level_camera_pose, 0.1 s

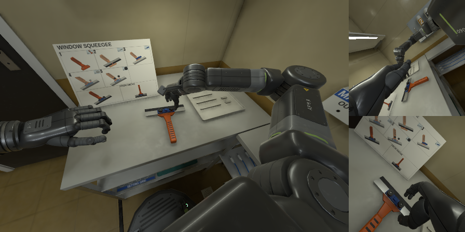R 14 400 405, 1 100 0, -47 0 88, 50, tips 15 15 125, 23 79 126, 6 80 126, -10 41 66, -22 39 60. L -192 307 160, 44 86 26, -75 51 -42, 0, tips 64 -95 80, 23 -80 105, 5 -84 111, -13 -78 106, -32 -69 91. Base. Head -29 44. Camera 1288, 5 77 63, 100 -6 0
R503600351501600500453500588050t500500500i500500500m500500500r500500500l500500500 L452577290544586526425551458000t500500500i500500500m500500500r500500500l500500500 B500500500 E500500

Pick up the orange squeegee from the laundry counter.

R503600350500600500438500579050 L445576286544588518419547466000r500500501 E499499
